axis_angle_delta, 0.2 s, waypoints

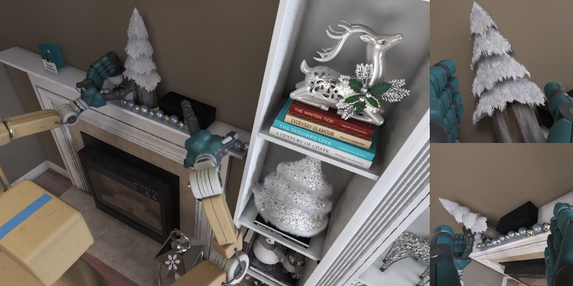R 578 0 1545, 74 67 -9, 38 -52 -76, 156, tips 0 -96 181, 43 93 184, 14 93 184, -14 93 184, -43 93 184. L 625 550 1498, 90 -16 41, -2 -95 -31, 143, tips 0 87 181, 43 -82 184, 14 -82 184, -14 -82 184, -43 -82 184. Camera 13 -455 2107, 61 44 -66, 63 -77 8

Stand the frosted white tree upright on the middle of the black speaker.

right position: 0.1 -0.2 0.0; rotation: 0.15 0.75 -0.64 0.1; thumb: 0.0 0.0 0.0; index: 0.0 0.0 0.0; middle: 0.0 0.0 0.0; ring: 0.0 0.0 0.0; little: 0.0 -0.1 0.0
left position: 0.4 -0.7 1.7; rotation: 0.04 -0.87 -0.49 0.2; gripper: 13.7; thumb: 0.0 -0.7 0.2; index: 0.0 0.2 0.0; middle: 0.0 0.2 0.0; ring: 0.0 0.2 0.0; little: 0.0 0.2 0.0
